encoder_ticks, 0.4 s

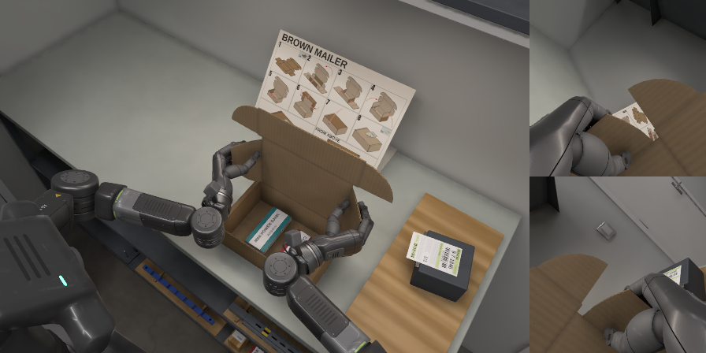R joints 55 37 -80 111 149 97 -4, 562 -183 1055, 98 20 -4, 21 -98 7, 13, tips 16 32 124, 21 61 125, 4 59 124, -12 57 122, -28 62 109. L joints 59 26 -83 104 150 92 -4, 582 89 1056, 93 -35 -3, -36 -93 -7, 13, tips 16 -32 124, 21 -60 124, 4 -60 124, -13 -58 121, -27 -61 109. Torso joints 331. Base. Camera 15 -280 1832, 53 31 -79, 51 -86 1
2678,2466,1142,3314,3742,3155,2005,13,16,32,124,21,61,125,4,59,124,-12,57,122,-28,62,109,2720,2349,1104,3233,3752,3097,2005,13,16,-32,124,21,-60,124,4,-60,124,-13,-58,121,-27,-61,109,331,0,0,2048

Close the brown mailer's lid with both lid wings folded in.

2622,2563,1189,3383,3729,3091,2010,16,16,31,123,21,63,125,4,62,124,-12,60,122,-28,66,109,2707,2446,1108,3304,3753,3052,2023,17,16,-30,124,21,-63,125,4,-63,124,-13,-60,121,-27,-63,109,332,0,0,2048
